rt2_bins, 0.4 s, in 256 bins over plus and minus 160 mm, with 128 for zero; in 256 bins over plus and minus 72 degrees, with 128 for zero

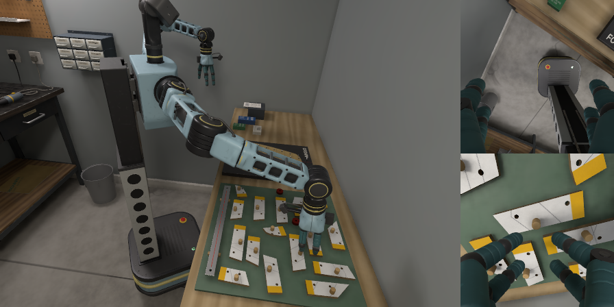R 334 -724 78, 9 -10 -99, 71 70 0, 31, tips 19 -24 131, 19 24 131, -19 23 131, -19 -23 131. L 342 227 293, 0 0 -100, 0 -100 0, 112, tips 19 66 131, 19 -66 131, -19 -66 131, -19 66 131. Base. Camera -98 -1049 678, 36 76 -54, 91 -40 5

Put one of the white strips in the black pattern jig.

0 128 128 119 128 128 128 185 128 128 128 128 128 128 128 128 128 128 128 128 128 128 128 128 128 128 0 128 128 128 128 128 128 128 128 128 128 128 128 128 128 128
